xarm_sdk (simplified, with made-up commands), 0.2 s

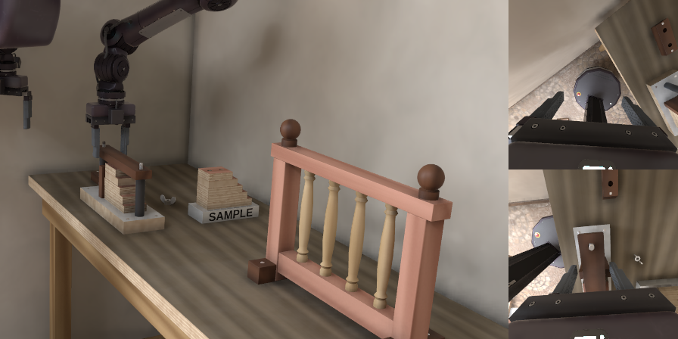R 306 -147 138, 0 0 -100, 80 -60 0, 60. L 272 144 179, 0 -1 -100, 24 -97 1, 110. Base. Camera -1164 -1055 540, 91 33 -24, 35 -93 7
right.set_servo_cartesian([306.2, -146.6, 137.6, 179.9, 0.1, 53.0])
right.set_gripper_position(466)
left.set_servo_cartesian([271.7, 144.2, 179.3, 179.7, 0.1, 13.8])
left.set_gripper_position(850)
base.move(0.0, 0.0, 0.0)

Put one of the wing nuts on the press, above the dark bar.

right.set_servo_cartesian([308.0, -148.2, 151.9, 179.9, 0.1, 53.0])
left.set_servo_cartesian([271.5, 144.2, 179.3, 179.7, 0.0, 13.8])
base.move(-0.1, 0.0, 0.0)
